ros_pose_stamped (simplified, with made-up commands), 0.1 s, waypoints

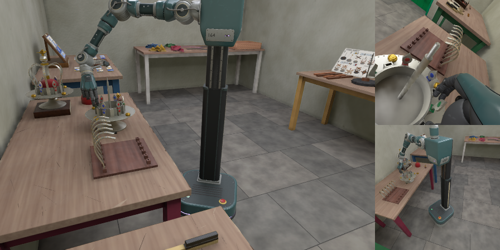R 269 -592 883, -8 2 -100, 85 52 -6, 45, tips 15 17 124, 23 78 125, 6 77 126, -10 40 66, -22 39 59. Base. Camera 1393 114 1308, -90 -17 -40, -20 98 3
pose: {position: {x: 0.2687, y: -0.5921, z: 0.8829}, orientation: {x: -0.489, y: -0.871, z: 0.012, w: 0.041}}
gripper: {position: 0.0454}
thumb: {thumb_x: 0.0150, thumb_y: 0.0170, thumb_z: 0.1242}
index: {index_x: 0.0234, index_y: 0.0777, index_z: 0.1252}
middle: {middle_x: 0.0061, middle_y: 0.0770, middle_z: 0.1257}
ring: {ring_x: -0.0101, ring_y: 0.0400, ring_z: 0.0657}
little: {little_x: -0.0216, little_y: 0.0390, little_z: 0.0594}
base: {forward: 0.0000, left: 0.0000, turn_left: 0.000}

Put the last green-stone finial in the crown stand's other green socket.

pose: {position: {x: 0.2713, y: -0.5915, z: 0.8882}, orientation: {x: -0.438, y: -0.898, z: 0.012, w: 0.040}}
gripper: {position: 0.0451}
thumb: {thumb_x: 0.0151, thumb_y: 0.0166, thumb_z: 0.1244}
index: {index_x: 0.0238, index_y: 0.0771, index_z: 0.1252}
middle: {middle_x: 0.0066, middle_y: 0.0778, middle_z: 0.1254}
ring: {ring_x: -0.0101, ring_y: 0.0400, ring_z: 0.0656}
little: {little_x: -0.0211, little_y: 0.0398, little_z: 0.0588}
